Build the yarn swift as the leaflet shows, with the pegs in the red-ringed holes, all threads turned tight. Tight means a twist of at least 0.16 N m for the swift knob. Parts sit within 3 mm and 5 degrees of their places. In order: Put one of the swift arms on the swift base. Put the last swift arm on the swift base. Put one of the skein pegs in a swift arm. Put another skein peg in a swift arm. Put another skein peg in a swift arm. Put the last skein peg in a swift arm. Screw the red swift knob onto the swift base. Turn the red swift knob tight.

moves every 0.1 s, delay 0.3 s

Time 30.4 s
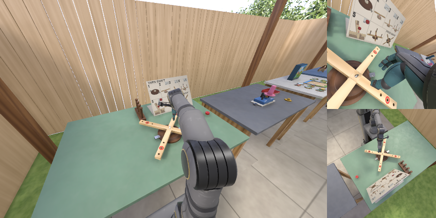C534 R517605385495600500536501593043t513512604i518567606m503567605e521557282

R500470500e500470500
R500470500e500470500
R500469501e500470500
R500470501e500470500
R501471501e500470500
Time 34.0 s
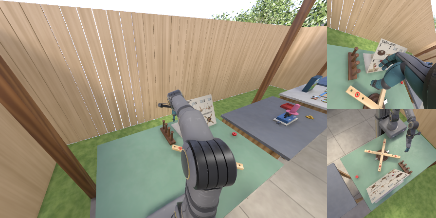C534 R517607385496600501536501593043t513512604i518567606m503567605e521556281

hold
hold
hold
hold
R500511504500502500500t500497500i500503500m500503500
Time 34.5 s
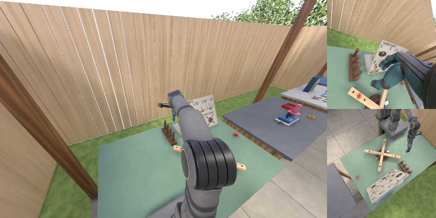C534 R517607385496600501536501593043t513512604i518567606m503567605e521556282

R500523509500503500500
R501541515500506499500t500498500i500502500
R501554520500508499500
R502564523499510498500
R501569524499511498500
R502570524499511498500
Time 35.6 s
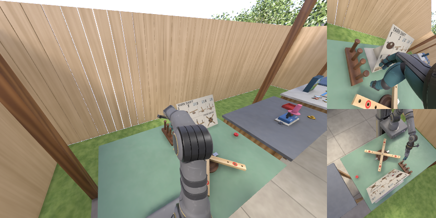C534 R517637396499600500550501586048t512509604i518570606m503570605e517561299

hold
hold
hold
R500506500t500504500i500498500m500497500
R500513500t500509500i500492500m500492500
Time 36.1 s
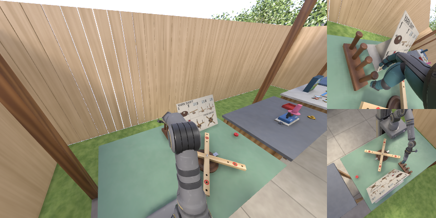C534 R518649400500600499555501584048t512509604i518570606m503570605e514566307

R501519499t500513500i500488500m500488500
R501522499t500511500i500488500m500488500
R501522499t500510500i500487500m500488500
R501521500t500509500i500494500m500495500
R500515500t500503500i500494499m500495500
Rt500504500m500496500
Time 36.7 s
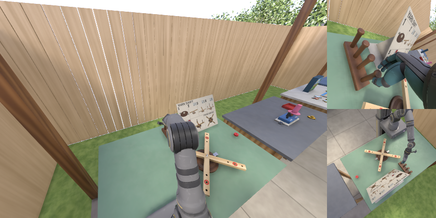C534 R518653400500600500555501584029t513519604i518560606m503560605e513567309

Rt500503499i500495499m500498499
Rt501509497i499493498m500498499
Rt501513495i499491497m500497498
hold
Rt501511497m500496499
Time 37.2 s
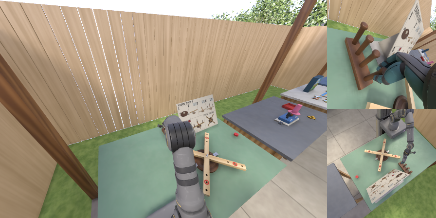C534 R518659400500600500555500584012t513526605i518551605m503551606e512569311

Rt501508498i500493498m501497499
hold
hold
R501494500i499494498m500497499
R501488500
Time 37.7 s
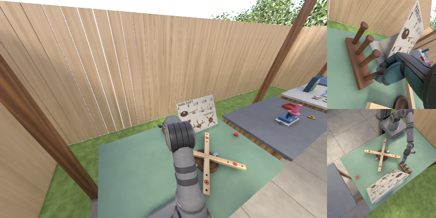C534 R518659400500600500555500584010t512527604i518550605m503551605e512569311

R502482501
R505478501
R518476502
R533475503500501500500
R550475504
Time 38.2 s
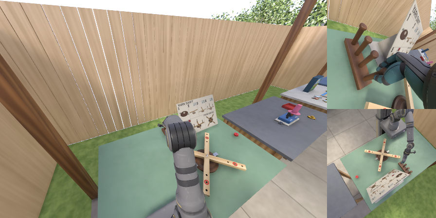C534 R518657399500600500555501584011t512527604i518549605m503551605e513568310

R561476504
R568477505
R571478505
R572481506
R572484506
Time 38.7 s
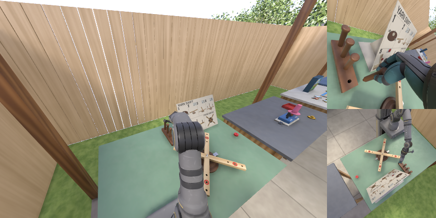C534 R528649400500600500555501583011t512527604i518549605m503551605e519566307

R573491506
R573497506
R573504506
R570509505e538520511
R560511504
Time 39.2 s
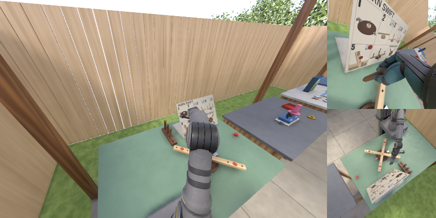C534 R557641403499600499556501583011t512527604i518549605m503551605e529567308

R547510503
R530507502
hold
hold
hold
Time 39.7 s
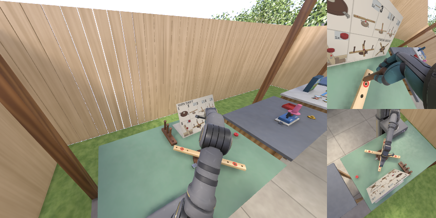C534 R582644405499600499556501583011t512527604i518549605m503551605e542574312

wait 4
R498499501
hold
hold
hold
R500500500
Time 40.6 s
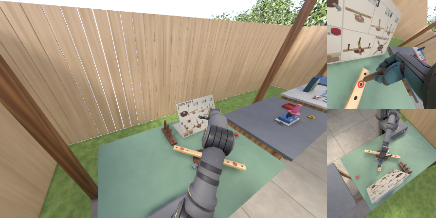C534 R586645405500600500556501583011t512527604i518549605m503551605e544575313

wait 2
R499500497
R498501493
R498501490
R498502490
R498504493
R499506496
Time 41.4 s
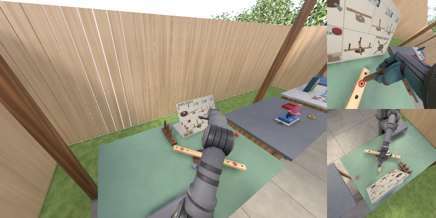C534 R585645404500600500556501583011t512527604i518549605m503551605e544575313

R499508499
R499509500
R499510500
R500511500
R500511500
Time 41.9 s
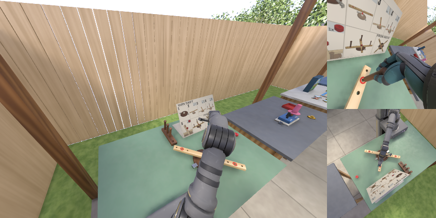C534 R585647402500600500556500583011t512527604i518549605m503551605e544573311

R501511500
R500508500
hold
hold
hold
